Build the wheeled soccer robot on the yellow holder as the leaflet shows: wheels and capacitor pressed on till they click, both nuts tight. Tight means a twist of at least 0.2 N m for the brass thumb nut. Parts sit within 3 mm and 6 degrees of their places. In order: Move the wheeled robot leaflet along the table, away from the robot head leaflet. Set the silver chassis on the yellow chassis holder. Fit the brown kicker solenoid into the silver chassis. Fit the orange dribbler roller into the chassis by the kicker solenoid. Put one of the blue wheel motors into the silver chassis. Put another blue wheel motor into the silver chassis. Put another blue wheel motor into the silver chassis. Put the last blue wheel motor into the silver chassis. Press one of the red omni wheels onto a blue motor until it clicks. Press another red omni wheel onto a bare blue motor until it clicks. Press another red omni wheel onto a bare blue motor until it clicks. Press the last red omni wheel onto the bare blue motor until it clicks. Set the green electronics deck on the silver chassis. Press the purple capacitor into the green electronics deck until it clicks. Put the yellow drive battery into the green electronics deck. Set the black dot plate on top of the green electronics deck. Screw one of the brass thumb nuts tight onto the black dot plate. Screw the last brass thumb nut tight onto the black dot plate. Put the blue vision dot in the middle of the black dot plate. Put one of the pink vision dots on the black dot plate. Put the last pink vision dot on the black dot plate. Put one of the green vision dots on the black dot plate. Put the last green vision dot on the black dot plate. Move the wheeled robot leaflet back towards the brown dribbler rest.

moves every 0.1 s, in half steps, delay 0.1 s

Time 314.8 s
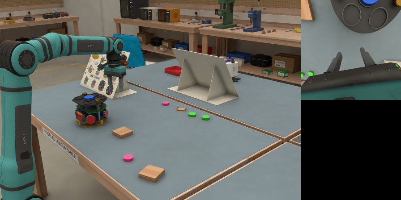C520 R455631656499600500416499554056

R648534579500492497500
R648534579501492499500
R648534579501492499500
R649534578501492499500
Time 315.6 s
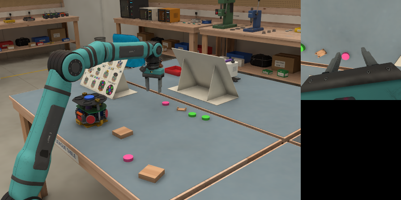C520 R503643682499600500411500546062

R561550531501496499500
R529536514
hold
hold
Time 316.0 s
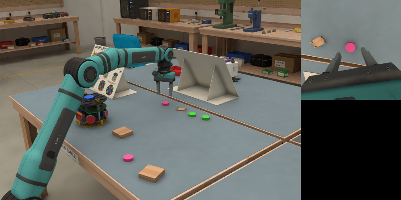C520 R516651688499600500410500544062

R500498497
hold
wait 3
R500494497
hold
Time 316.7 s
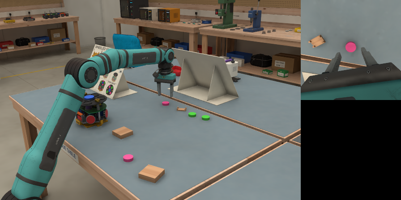C520 R517652689500600500410500544062

hold
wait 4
R499514496
R499532496
R499548496
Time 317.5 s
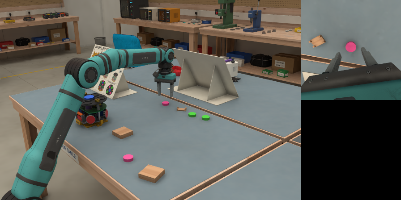C520 R517652688500600500410500544062

R499552499
R499544499
R499534499
R500518497
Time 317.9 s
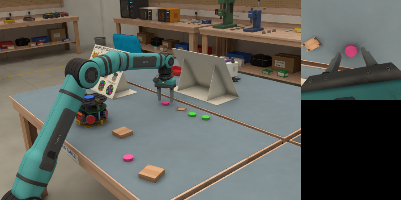C520 R516661688500600500410500544062

hold
hold
R500498497500500500460
R499498499500500500460
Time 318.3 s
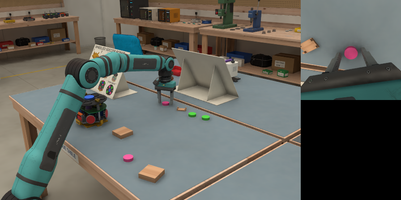C520 R517663688500600500410500544062

R499496499500500500460
R499496499501500499490
R500496497501500499490
R500496497500500500490
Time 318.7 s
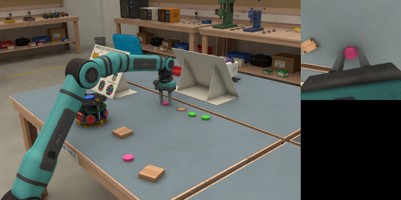C520 R516663688500600500410500544038

hold
hold
hold
hold
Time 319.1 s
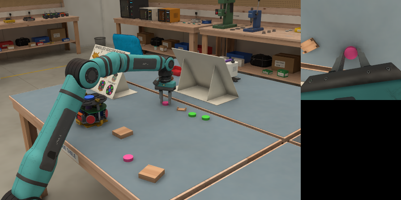C520 R517663688500600500410500544038

hold
R493472495
R481446491
R445422475501498499500
R404416457
R371422444
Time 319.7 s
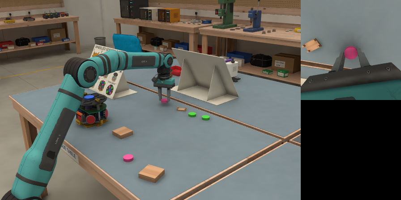C520 R514657687500600500410500543038

R354430435500498500500
R347438433499496501500
R346442432
R347442433499496501500
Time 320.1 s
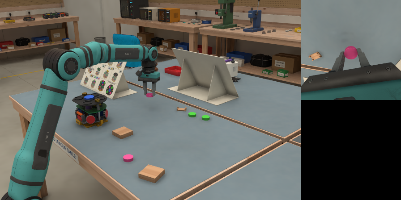C520 R492646678501600500409501542038

R347442433500496500500
R346442432
R346442432501496501500
R345442433
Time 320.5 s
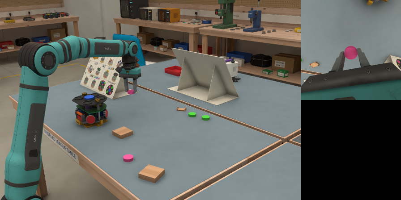C520 R467637668501600500408501540038

R345442433500496503500
R347446433
R353454436499496501500
R379480448
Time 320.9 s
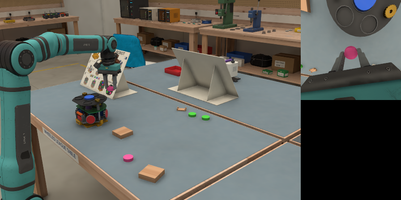C520 R441628658501600500407501538038

R410506460
R449524476
R476528489
R493518495
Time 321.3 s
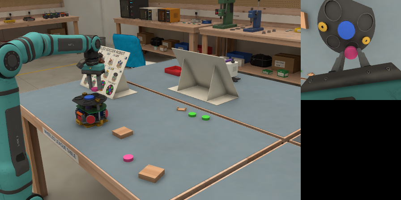C520 R424627651501600500407501537038

hold
hold
hold
hold
hold
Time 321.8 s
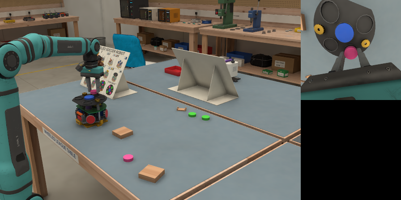C520 R424630651500600500407500537038

hold
R497498497
R499502496
R499504496
R499508496
R500510497501500501500
R500512497
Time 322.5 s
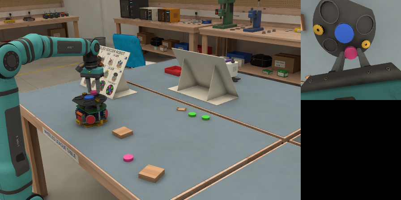C520 R423631651500600500407500537038

R500512497
R499510499
hold
hold
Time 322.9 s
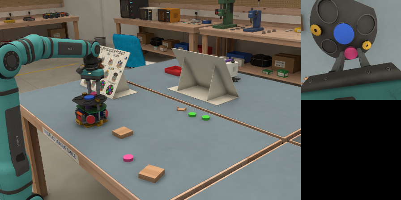C520 R423633651500600500407500537038

R500498497
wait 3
R500498497500500500510
R499498499500500500508
hold
R499480499
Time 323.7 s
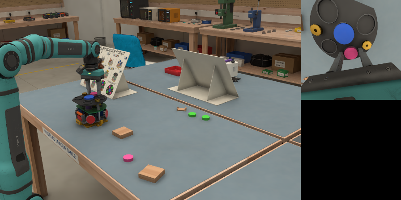C520 R423633651500600500407500537046

R499456496
R513438469
R529436428
R549456388501502499500
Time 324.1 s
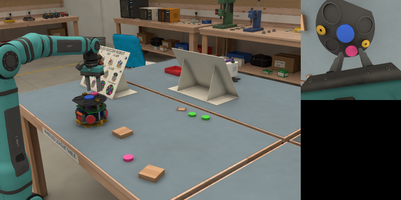C520 R424627649500600500407500537046

R561488358
R567514347500504500500
R570530342
R570534342
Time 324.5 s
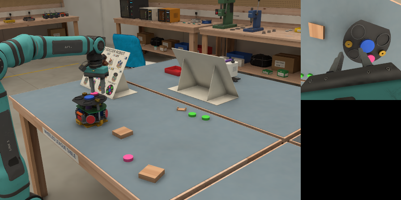C520 R434625627500600501408499538046

R571536341499502499516
R570536342499504499500
R571536341
R570536342497504497500
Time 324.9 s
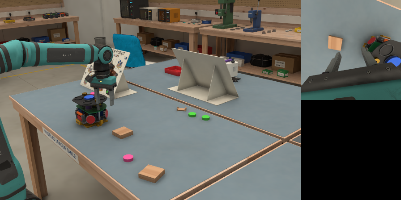C520 R445631602499600501408499540062

R570536339
R568536340497502497500
R571536341499502499500
R570536342497504500500
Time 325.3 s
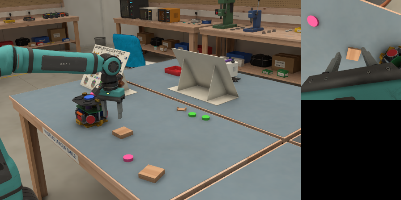C520 R456637576500600501409499541062

R571536341
R567540347
R563548356497502497500
R550552382
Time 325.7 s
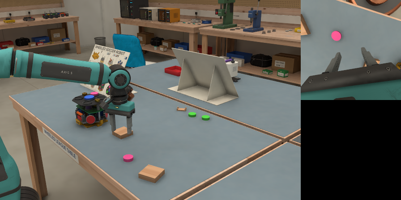C520 R467643551499600501409499542062

R534556418
R518544454497502500500
hold
hold
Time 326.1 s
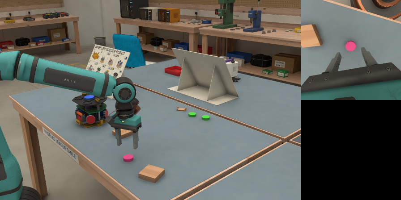C520 R472651538500600501410499543062

R500502497499500499500
hold
hold
hold
hold
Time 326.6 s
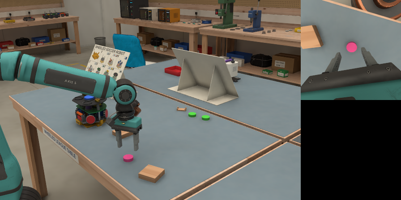C520 R473652538500600500410500544062

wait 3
R499498501
hold
hold
R497498500
hold
hold
R496516501
R496532501
R494548503
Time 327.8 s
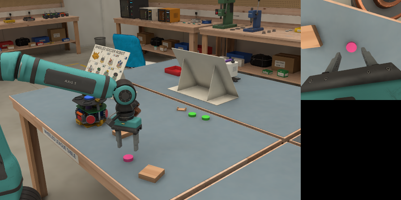C520 R472653538500600500410500544062

R496552501
R496546501
R497534500
R497520500
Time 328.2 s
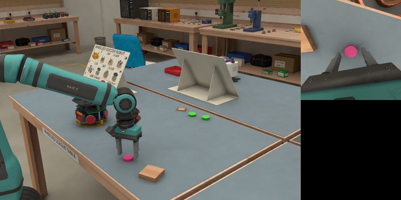C520 R472662538500600500410500544062

hold
hold
R499498499500500500460
R499498499500500500460
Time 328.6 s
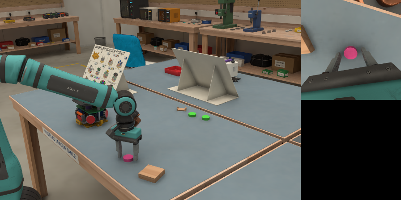C520 R472664538500600500410500544062

R499498499500500500460
R497498500500500500460
hold
hold
R496472504
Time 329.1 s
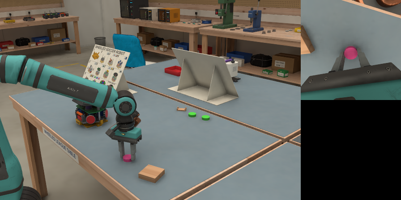C520 R472664538500600500410500544038

R489446515
R468424548500498500500
R442420585
R424426615500498500500
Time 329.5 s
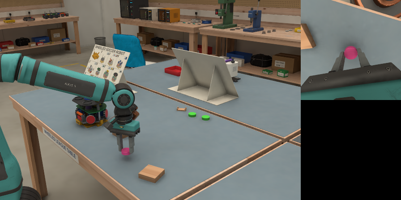C520 R469656542500600500410500543038

R414432632500496500500
R410440639
R408442640501496501500
R407444639
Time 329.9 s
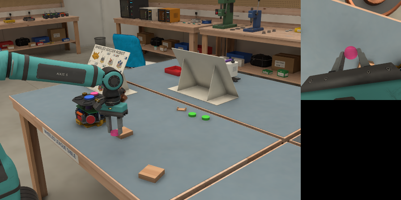C520 R456645563501600499409501542038

R407444639504496502500
R407444639504496502500
R407444641
R407444641501496501500
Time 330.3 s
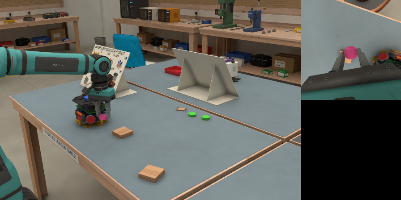C520 R442636586501600499408501540038

R407446641
R407450639501496501500
R413458633
R427482610
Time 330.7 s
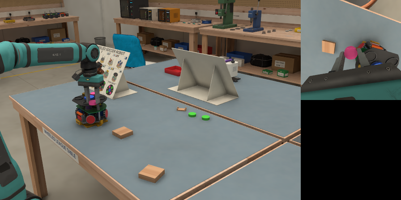C520 R428627609501600499407501538038

R447506581501498501500
R468524545
R485528522
R494520505501500501500
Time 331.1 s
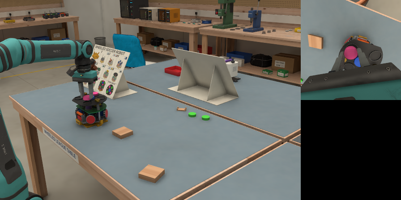C520 R420628622501600499407501537038

hold
hold
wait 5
R499500499
R500502497
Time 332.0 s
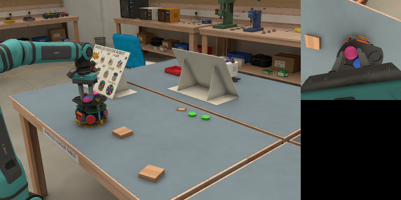C520 R419630623500600500407500537038

R499504496
R499508496
R497510497
R499512499
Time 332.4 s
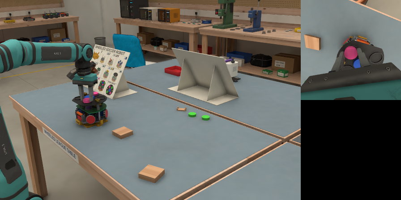C520 R419631623500600500407500537038

R497512500
R497510500
hold
R499502499
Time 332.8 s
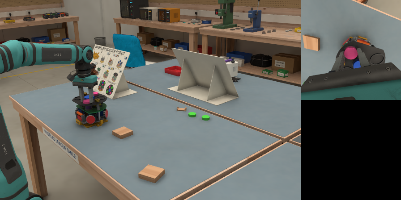C520 R419633623500600500407500537038

hold
hold
R499498499
hold
hold
hold
R499498499500500500510
R499498499500500500508
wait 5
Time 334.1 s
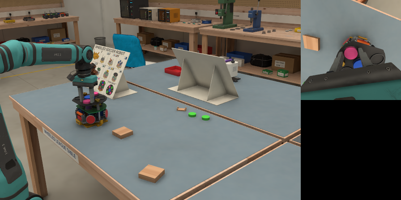C520 R419633623500600500407500537046

hold
R499492499
R499472499
R508450500
R544438506
R587442515
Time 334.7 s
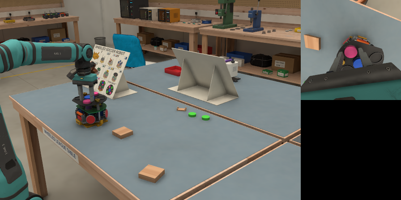C520 R419630623500600500407500537046

R628470522500502500500
R650498526
R659520526500504500500
R662528526
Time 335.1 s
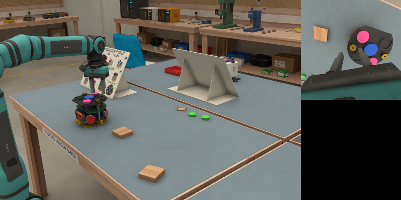C520 R436624626500600500407500537046

R662532526
R663532525500502497516
R664532526500502497500
R664532526500504497500
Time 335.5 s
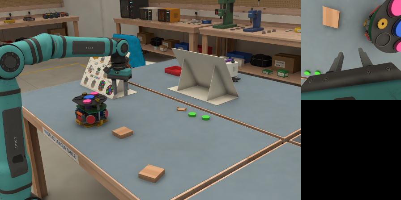C520 R463629630499600500408499539056

R663532528
R663532528501504499500
R663532528
R663532528
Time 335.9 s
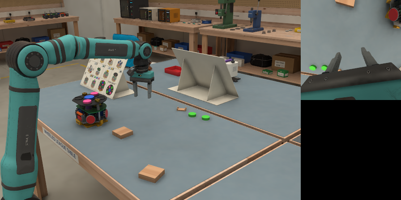C520 R489634634499600500409499541062

R664532526500502497500
R662532526
R663532528500504497500
R660534527
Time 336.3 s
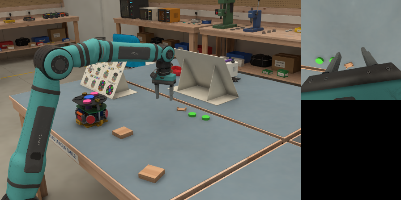C520 R516639639499600500409499542062

R650540526
R631546522
R593550516
R558546510
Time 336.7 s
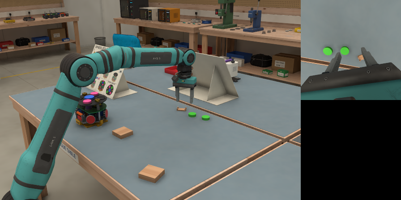C520 R541646643500600501410499543062

R527532503
hold
R501504499500502500500
hold
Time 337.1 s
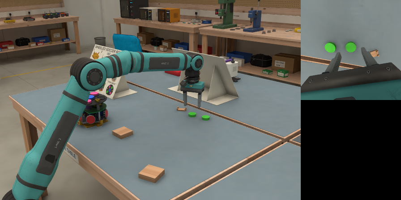C520 R549652644500600501410500543062

hold
hold
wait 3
R497514500
R497530500
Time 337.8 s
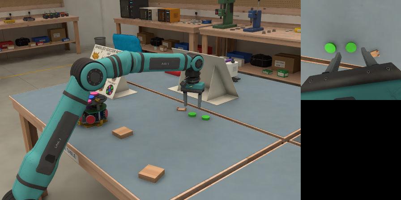C520 R549652644500600500410500544062

R497546500
R499550501
R497544500
R499534499
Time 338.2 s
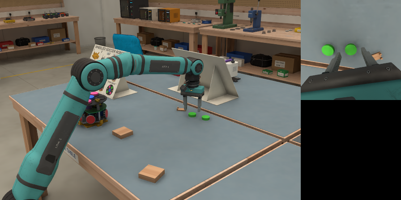C520 R549659644500600500410500544062

R499518499
hold
hold
R499498499499498499460
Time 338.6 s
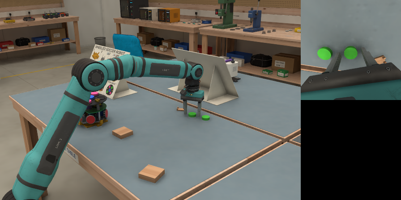C520 R549664644500600500410500544062

R499496499499498499460
R499496499500500500460
R500496500500500500461
hold
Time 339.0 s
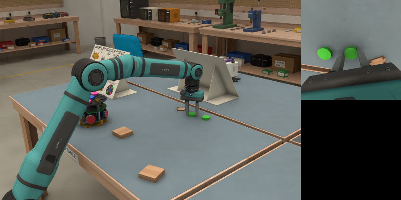C520 R549664644500600500410500543038

hold
R497498500
hold
hold
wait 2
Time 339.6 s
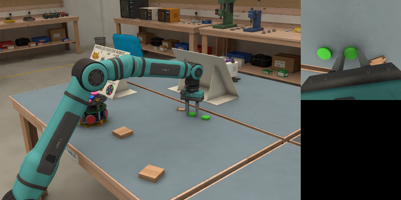C520 R549664644500600500410500543038

R493472498
R479446498500502500500
R438424494500504500500
R393420492500506500500
R358428489500506500500
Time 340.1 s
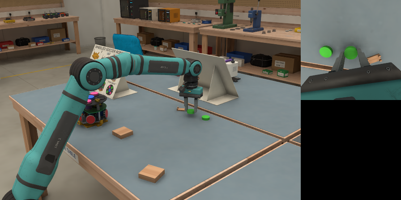C520 R546657644500600500410500544038

R338436488500506500500
R332446488500508500500
R332450488501508501500
R331450486501508501500
